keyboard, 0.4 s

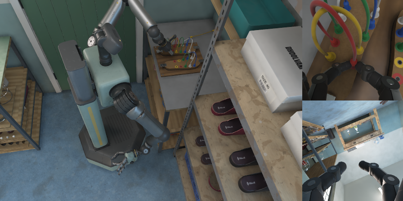R -193 1678 558, -94 7 -34, 30 -30 -91, 22, tips 0 -21 145, 23 103 129, 0 19 147, -23 103 129. L 200 1257 1237, 48 82 33, 42 11 -90, 5, tips 0 13 144, 23 -96 134, 0 -9 145, -23 -95 136. Base. Camera 2089, 4 84 54, 100 -4 0

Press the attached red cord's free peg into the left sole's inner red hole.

L> a3 w1 x5
